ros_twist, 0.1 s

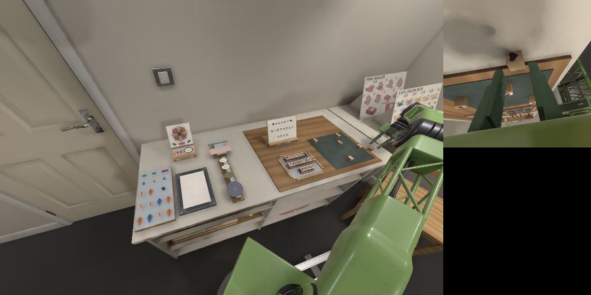R 1033 -231 30, -44 30 -85, -56 -83 0, 33. Base. Camera 8 236 687, 59 36 -73, 52 -85 0

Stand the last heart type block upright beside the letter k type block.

twist: {linear: {x: -0.006, y: 0.000, z: -0.057}, angular: {x: 0.00, y: 0.00, z: 0.00}}
gripper: {position: 0.033}
cmd_vel: {linear: {x: 0.000, y: 0.000}, angular: {z: 0.00}}
